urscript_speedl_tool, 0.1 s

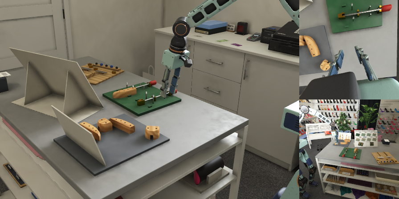R 84 503 1245, -15 98 13, 69 1 73, 47. Base. Camera 638, 0 40 92, 100 -1 0

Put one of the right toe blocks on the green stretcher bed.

speedl(in_tool([0.000, 0.000, 0.000, 0.00, 0.00, 0.00]), a=5)
rq_move(169)
set_base([0.000, 0.055, 0.00])
